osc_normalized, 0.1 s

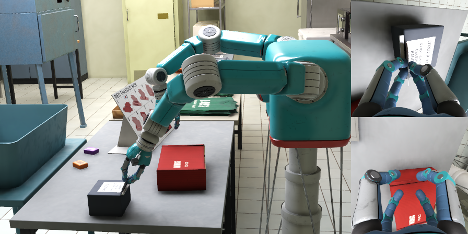R 500 -166 148, -23 -3 -97, -76 63 16, 42, tips 0 -30 122, 25 0 121, 0 25 122, -25 0 121. L 582 262 108, 51 -1 -86, 62 70 36, 3, tips 0 5 124, 12 0 124, 0 -12 124, -9 0 125. Base. Camera 198 1634 714, 15 -95 -28, -99 -14 -4

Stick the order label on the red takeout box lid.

[0.000, 0.000, 0.000, 0.000, 0.000, 0.000, 0.21, 0.000, 0.000, 0.000, 0.000, 0.000, 0.000, 0.000, 0.000, 0.000, 0.000, 0.000, 0.000, 0.000, 0.000, 0.000, 0.000, 0.000, 0.000, 1.00, 0.000, -0.013, -0.007, 0.010, 0.000, -0.008, 0.000, -0.014, -0.004, -0.012, 0.000, -0.003, 0.000, 0.000, 0.000]
